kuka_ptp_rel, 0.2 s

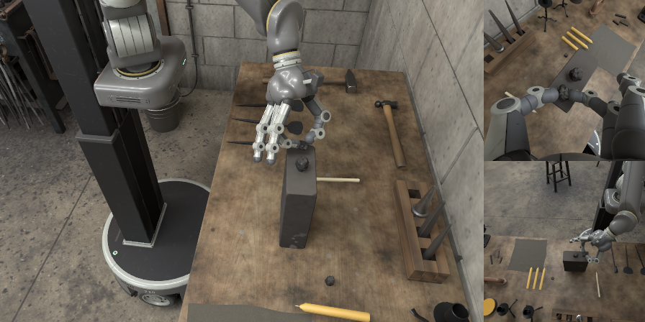R joints 61 17 50 124 119 -49 17, 538 -274 254, 28 -55 -79, -82 -57 11, 16, tips 0 -22 158, 30 102 173, 0 17 160, -30 102 173. Torso joints 849. Camera 487 -876 846, -10 67 -74, 99 13 -1

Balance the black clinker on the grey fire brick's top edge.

PTP_REL {A1 -0.81, A2 0.87, A3 -0.85, A4 0.65, A5 -2.15, A6 0.17, A7 2.13}
GRIP(1.0)
SET_index({index_x 0.0, index_y 1.2, index_z -0.5})
SET_ring({ring_x 0.0, ring_y 1.1, ring_z -0.4})
